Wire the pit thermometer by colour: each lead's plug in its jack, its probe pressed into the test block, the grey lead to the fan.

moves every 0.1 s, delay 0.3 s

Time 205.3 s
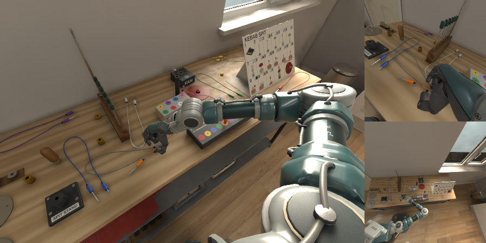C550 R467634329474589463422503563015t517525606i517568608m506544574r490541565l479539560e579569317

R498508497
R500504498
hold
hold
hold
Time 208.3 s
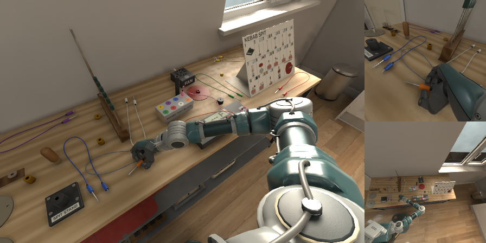C550 R453649323467586460423500564008t518530606i518563607m506544574r490541566l478539560e567583321

hold
R500500499
hold
hold
hold
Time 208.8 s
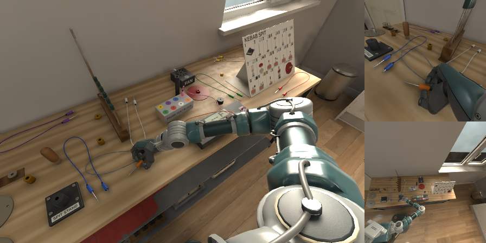C550 R453649323468586460423501564008t518530606i518564608m506544574r490541566l478539560e567583321

R500501499
hold
hold
hold
Rt500505500i501495500
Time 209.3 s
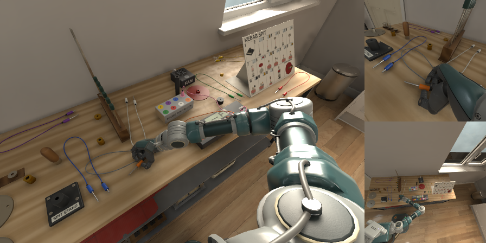C550 R454649323468586460423500564008t518530606i518564608m506544574r490541566l478539560e568583321

hold
hold
Ri500495500
Rt500496500i500495500
Rt500499499i500498499
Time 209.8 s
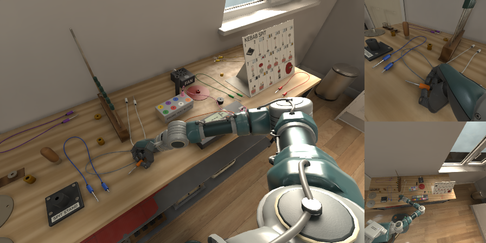C550 R454649323468586460423500564003t518534606i518560608m506544574r490541566l478539560e567583321

Rt501507496i502492496m500500497r500500497l501500498
Rt501514493i502488493
Rt502515492i503487492m500500497l501500497
Rt501515492i502486492m500500497r500500497l501500497
Ri503486492m500500497
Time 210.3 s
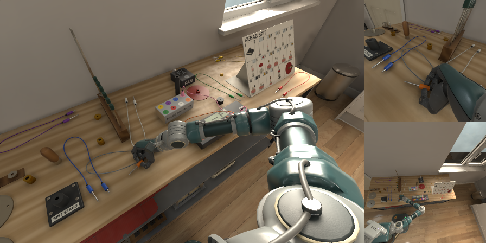C550 R454649323468586460423501564001t518534606i519557607m506544573r490541565l479539559e568583321

Rt501515492m500500497r500500497l501500498
Ri502485491m500500497r500500497l500500498
hold
Rt502515492m500500497r499500497l500500498
hold
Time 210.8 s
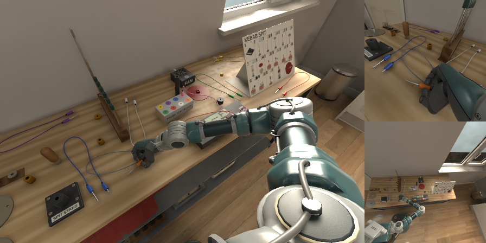C550 R454649323468586460423500564000t518535606i519557608m506544568r491540561l480539555e568583321

Rt502516491m500500497r500501498l500501498
hold
hold
Rm500501499r499501499l500501499
hold
hold
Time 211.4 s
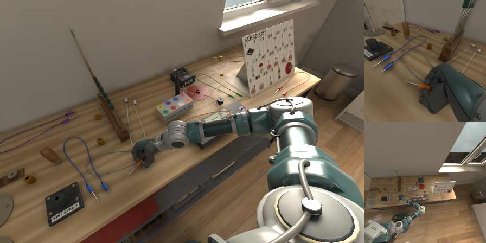C550 R454649323468586460423501564000t518535606i520557608m506544564r490541557l479540552e567583321

Rr500501499l500501499
hold
R499499498
R499496498
R500489498501500500500
R501478500503499499500t501512494i501488493r500501500
R502469501506498496500t500507497i500492496m500501499r500501499
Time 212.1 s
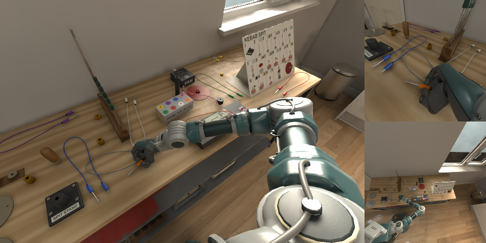C550 R454649323468586460423501564001t518535606i520557608m506545563r490542556l478542551e567583321

R503463502510497493500t501508496i501491495
R504465502511497492500t501510495i502490494
R504472501509497494500t501511494i502489493
R502483500506498496500i502489494
R501492500t501507497i502492496
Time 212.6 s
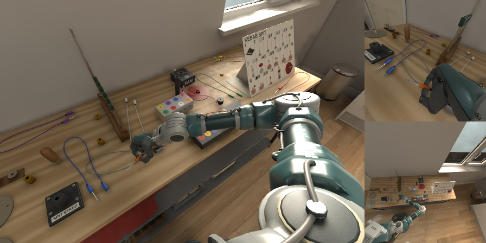C550 R455636324475591468421499562001t518535606i518557608m506546562r490543555l478542550e569576322

hold
hold
hold
hold
hold
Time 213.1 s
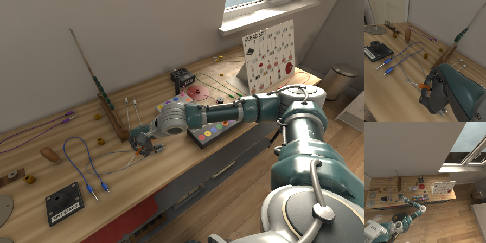C550 R457630325480595474420499560001t518535607i519557609m506546562r490543555l478542550e569574323

R499500498
hold
hold
R500500498
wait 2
R502495501501499499500
R504490504
R508481508503499498500
R511474511504499497500
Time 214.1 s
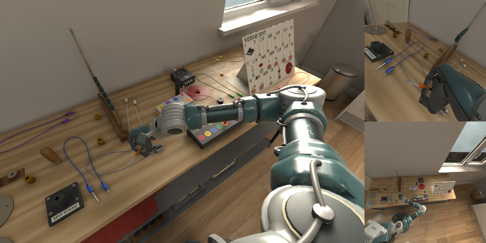C550 R457630325480594474420499560001t518535607i519557609m506546562r490543555l478542550e569574323

R516463515505498496500e512478497
R518457518506498496500e513475496
R517460517506498496500e514479495
R514467514505498497500e511485495
R513471513504498497500e507487496
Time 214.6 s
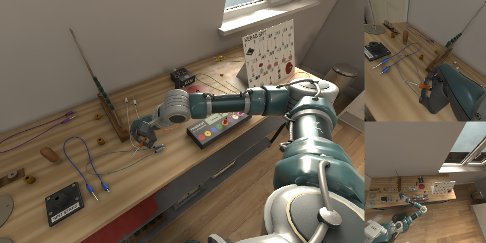C550 R462620330484596479419500558001t518535607i519557609m506546562r490543555l478542550e573568322

R512472513504499497500
R512472512504499497500
R513472511504498497500
R513472511504498497500
R513473512504499497500
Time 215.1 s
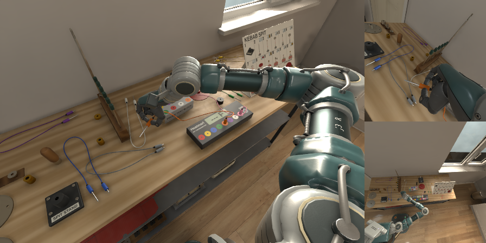C550 R470603338490599487417499555001t518535607i519557609m506546562r490543555l478542550e577559320

R514473513504499498500
R515474512504498498500
R515474512504498497500
R515474512504499497500
R515474512504499497500
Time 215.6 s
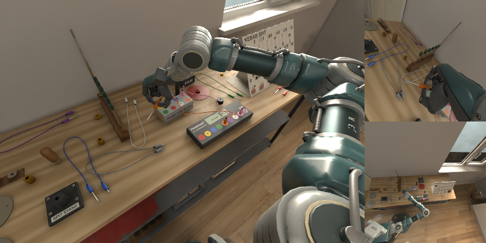C550 R477590345495600494415500553001t518535607i519557609m506546562r490543555l478542550e580555318

R516474512504499497500
R516474512504498497500
R516475513505498498500
R516475513505498498500
R517475512504499498500
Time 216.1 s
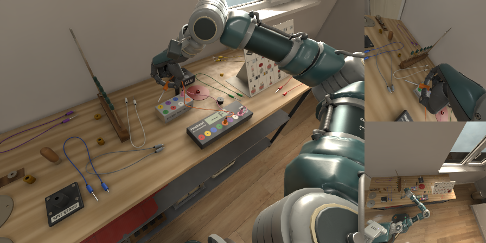C550 R485577352500600500414500551001t518535607i519557609m506546562r490543555l478542550e582552316

R517475512504499497500e503492497
R517476512504499497500
R517475512505498497500
R517476513505498497500
R517476513505498498500
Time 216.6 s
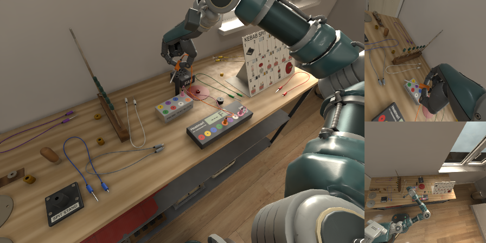C550 R495563360504600508413500549001t518535607i519557609m506546562r490543555l478542550e583548315

R517476513504499498500
R518477514504499498500
R518480514505499497500
R518482515505498497500
R518481515505498497500
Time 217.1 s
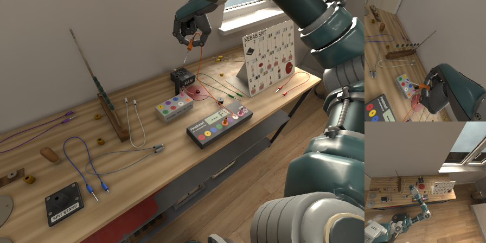C550 R503553366508599515411500546001t518535607i519557609m506546562r490543555l478542550e583546315

R519482517504499498500
R520485517504499498500
R521487518505499498500
R522487519506498497500
R527488527507498497500e500495499
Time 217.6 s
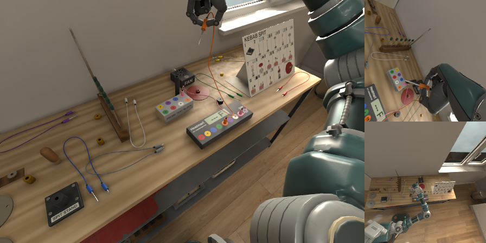C550 R514543376512597523410500544001t518535607i519557609m506546562r490543555l478542550e582544316

R532491535508497496500
R531500540509497496500
R525511539509497496500t501510495m500499501
R515524537509497496500t501511494i501490494
R506532533510498496500t502513493i502488493
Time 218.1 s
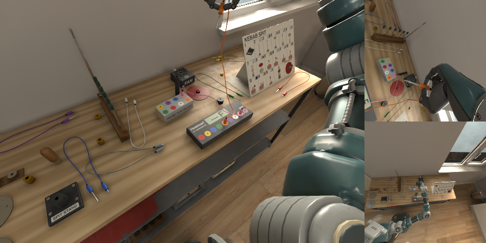C550 R526537389515593533409500541001t518535607i519557609m506546562r490543555l478542550e581542316

R499534524509498497500t502514492i502487492
R494530515507498498500t502513493i503489493
R493527509505498498500t501511494i502490494
R492527508505499498500t501508496i500493496m500501499
R491529506505499498500i496492495
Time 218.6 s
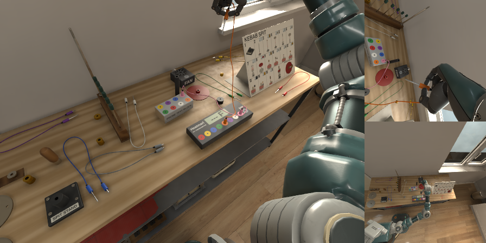C550 R533549407519586547407500537001t518535607i518557609m506545563r490543555l478542550e581547316

R489529503505498498500
R489528502505498499500e505505496
R489528501505498499500
R488528499505499499500
R486529496505499498500
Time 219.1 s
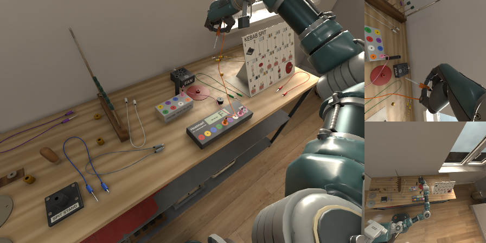C550 R529563412520581554406501534001t518535607i518557609m506546562r490543555l478542550e583552315

R485528494505498498500
R485528493505498498500
R484526492505498499500
R482526492505498499500
R481525491504498499500
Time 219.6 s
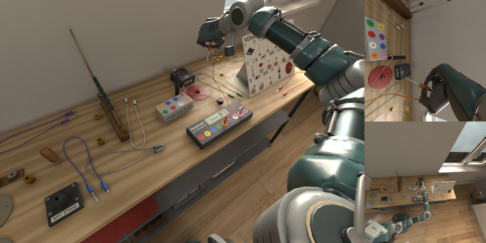C550 R523578412521576561405501532001t518535607i518557609m506546562r490543555l478542550e586555313

R481526490505499498500
R478531489506498498500
R475538488506498498500
R476538490505498499500
R481535493504499499500
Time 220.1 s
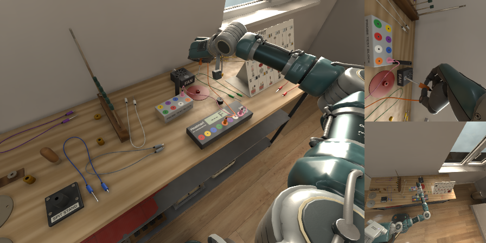C550 R514591409521570568404500529001t518535607i518557609m506546562r490543555l478542550e586558313

R489530496
R495526499
R499520501501499500500
R500516501
R500511500
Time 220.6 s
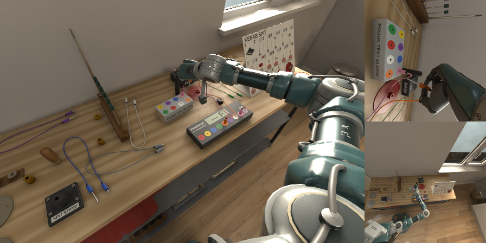C550 R505609406521565573404500527001t518535607i518557609m506546562r490543555l478542550e583564315

R500507499
R500503499
hold
hold
hold
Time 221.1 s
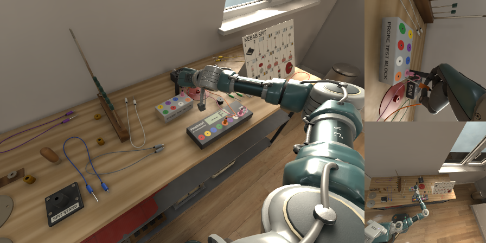C550 R504617407520564574403500526001t518535607i518557609m506546562r490543555l478542550e581567315

hold
hold
R499498499
hold
hold
R500499498
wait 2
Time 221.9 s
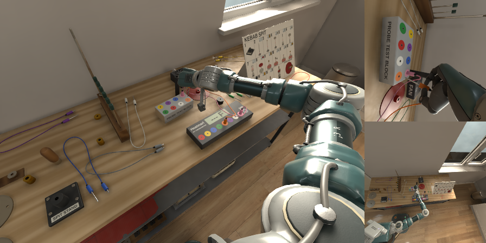C550 R504617407520564574403500526001t518535607i518557609m506546562r490543555l478542550e581567315

R500500499
R500502499
R500503499e498498502
R500504499
R500504500
R500506500
R500505500
R500504499
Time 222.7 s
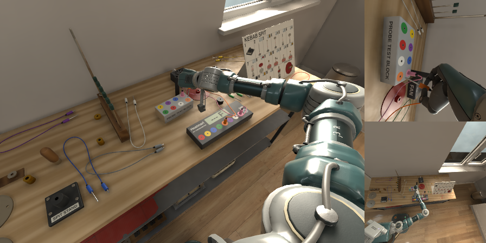C550 R504618407520564574403500526001t518535607i518557609m506546562r490543555l478542550e581567316

R500503499
R500503498
R500502498
R500502498
R499501498
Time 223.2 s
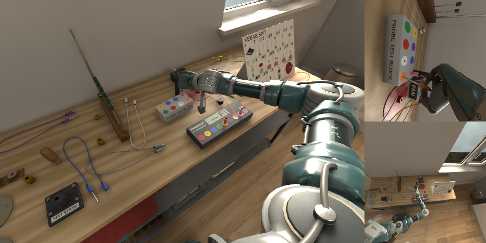C550 R505621408520564574403500526001t518535607i518557609m506546562r490543555l478542550e581568316

hold
R499500498
R500501498
R500501497
R500501498t500508496
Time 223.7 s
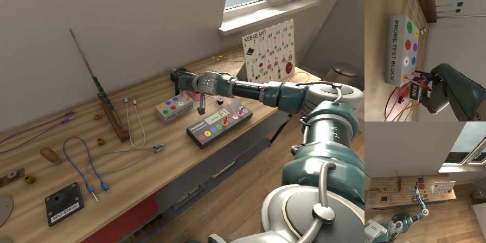C550 R504622407520564574403500526001t518535607i518557609m506546562r490543555l478542550e580568316

R499501498
R499502498
R499503497
R500504497
R500499499t501510494i502490494m500499501r500500501
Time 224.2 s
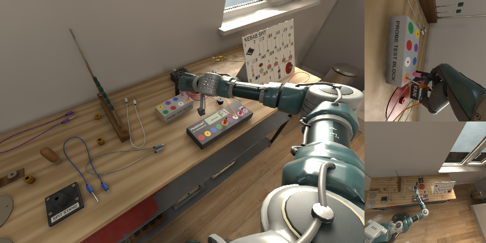C550 R504623407520564574403500526001t518535607i518557609m506546562r490543555l478542550e580569316

hold
hold
Rt501510495
hold
hold
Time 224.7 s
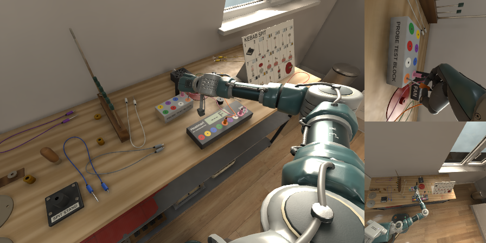C550 R504623407520564574403500526001t517535606i518557609m506545563r490543556l478542550e580569316

Rt501507496i502492495r500500499
hold
hold
R500499498t501511494i502489493l500500501
R500499497t501513493i502488492
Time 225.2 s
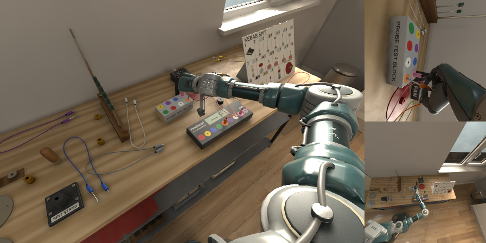C550 R504623407520564574403500526001t517535606i519557609m506545563r490543556l478542550e580569316

R499499496t502515492i502486491
R499499495t502517490i502484489
R498498494l501500499
R498498494t502513493i503487492m500501499
R498498493t502514492i503486491
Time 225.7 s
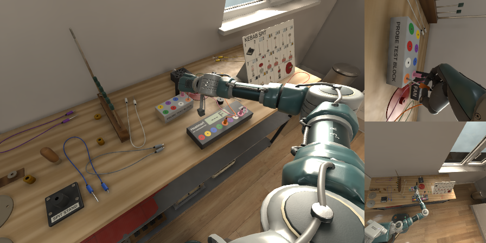C550 R504623407520564574404500526001t517535606i518557608m506545563r490543555l478542551e581569316

R499498493t502517490i503484489
R498499493t502513493i503487492
R498499494t502514492i503486491
R498499494t502517490i503483489
R499500494t502513493i503487492
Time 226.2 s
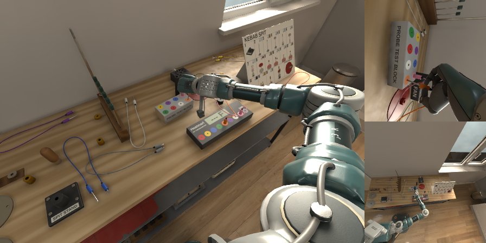C550 R504623404520564574403500526001t517535606i518557609m506546562r490543555l478542550e582569315

R499503495
R499507496t502516490i503484489
R499510497t502513492i503487491
R499512498
R500512498
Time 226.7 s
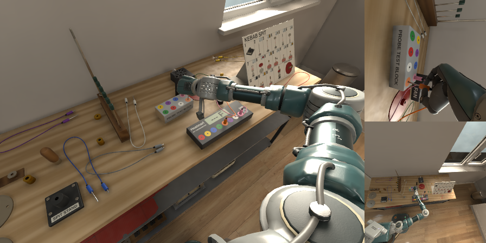C550 R503623402520564574403500526001t517535607i518557609m506546562r490543555l478542550e582569314

R500513499t502516491i504484489
R501511499t502518489i504482487m500500501
R501511499t503520487i504480485
R501508499t504523485i505478483
Rt505525483i506476481
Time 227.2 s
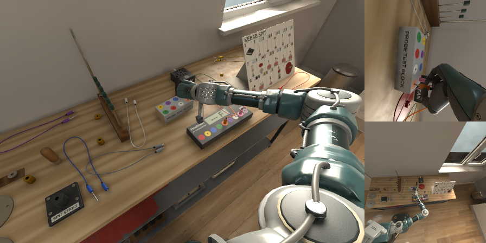C550 R503628402520564574403500526001t517535606i518557609m506546562r490543555l478542550e581572315

R501504498t505526482i506475480
R501505498i506475479
R501506499
R501506499
R501505499
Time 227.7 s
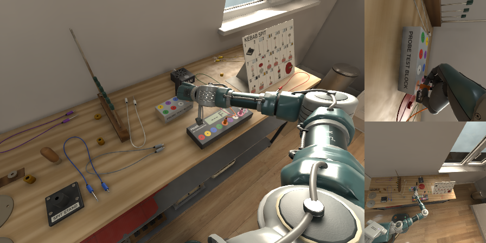C550 R503631402520564574403500526001t517535606i518558609m506546563r490543555l478542550e581573315

R501506499
R501506499
R502506499
R502506499
R502506499
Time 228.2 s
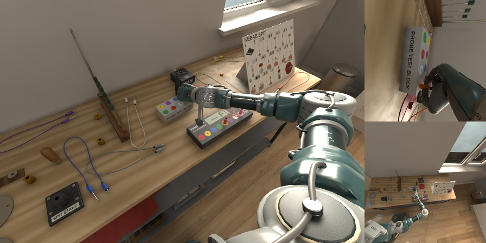C550 R503633402520564574403500526001t517536606i518558609m506546563r490543555l478542550e580574315

R502508499
R502509499
R502510499
R502511499
hold
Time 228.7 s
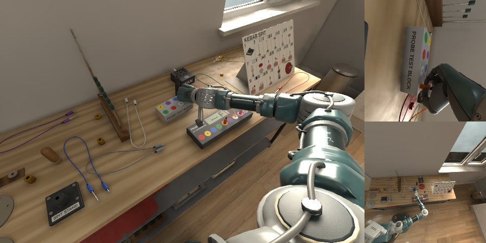C549 R503633403520564574403499526001t517536606i518558609m506546563r490543555l478542550e580574315

R502512499
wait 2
R501505499t502514492i503485491
R500500499t501500500i500499500
R500499499t500499500i500501500
Rt500498500i500502500
Rt500497500i500503500
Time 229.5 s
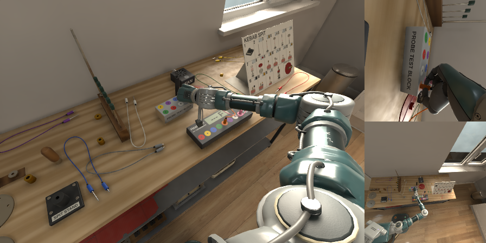C549 R503633403519564574403499526001t516536606i518558609m506546563r490543555l478542550e580574316

R500498499t500497500i500503500
R500495498t500491500i499509499m500499504r500498504l501498502
R499492497t500493501m500498507r500499504l500498505
R499488496m500498507r500498507l500499504
R498484495m500499507r500499504l500499506
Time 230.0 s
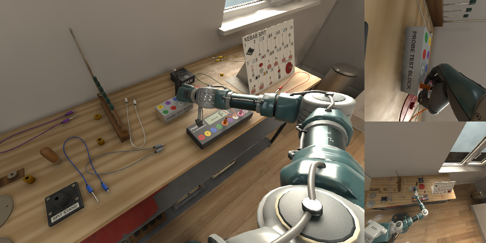C550 R503633402520564574403500526005t516533606i518561609m506546563r490543555l478542550e580574315

R498480492499500500500
R496477489498499500500i500499500m500500503r500500502l501499504
R493475482496497501500
R489475475493495502500m500500501r500500502
R487478466489493502500r500500502
